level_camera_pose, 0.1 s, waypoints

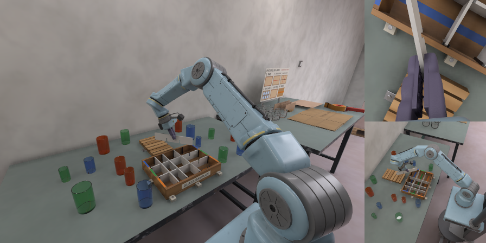R -38 365 747, 43 89 -12, -28 0 -96, 3. Base. Camera 476, 0 35 94, 100 -1 0
R490591437543589488472500404003 B500500500

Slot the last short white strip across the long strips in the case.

R500591427538589475444500417000
